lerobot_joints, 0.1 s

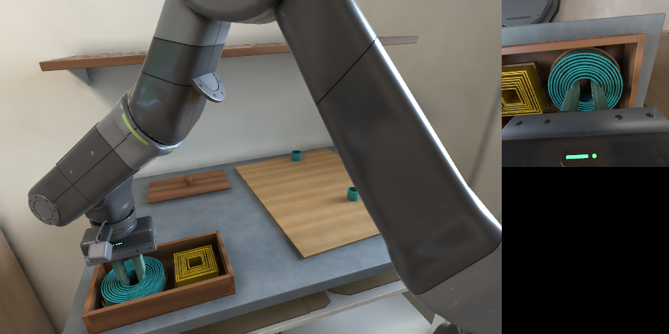R joints -58 45 79 0 56 58, 400 427 29, 0 0 -100, -1 100 0, 19. Torso joints 437. Base. Camera -43 304 437, 88 -23 -42, -28 -96 -5
{"j1.pos": -58.3, "j2.pos": 45.2, "j3.pos": 78.8, "j4.pos": -0.2, "j5.pos": 56.0, "j6.pos": 57.8, "grip.pos": 17, "t1.pos": 437.4, "forward.pos": 0.0, "left.pos": 0.0, "turn_left.pos": 0.0}

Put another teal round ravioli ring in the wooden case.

{"j1.pos": -58.3, "j2.pos": 45.2, "j3.pos": 78.9, "j4.pos": -0.2, "j5.pos": 56.0, "j6.pos": 57.8, "grip.pos": 9, "t1.pos": 437.3, "forward.pos": 0.0, "left.pos": 0.0, "turn_left.pos": 0.0}
